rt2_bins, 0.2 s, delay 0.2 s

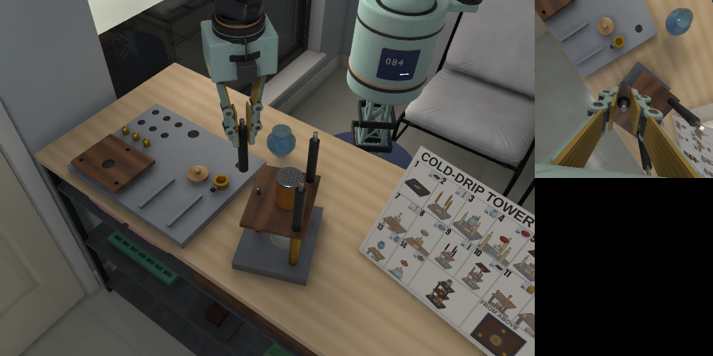R 785 -441 1139, -1 -1 -100, -35 94 0, 20. Base. Camera 1480 -336 1774, -67 -5 -74, -8 100 1

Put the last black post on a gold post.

0 133 133 124 128 128 128 255 128 128 128
